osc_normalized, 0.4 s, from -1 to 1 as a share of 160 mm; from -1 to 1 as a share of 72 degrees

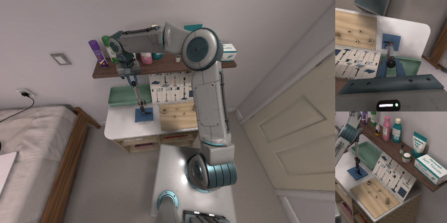R 459 415 1066, 0 1 -100, -46 89 1, 22. Camera -8 159 1534, 53 6 -84, 12 -99 0

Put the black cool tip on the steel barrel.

[-0.001, -0.003, -0.055, 0.000, 0.000, 0.000, 0.98]
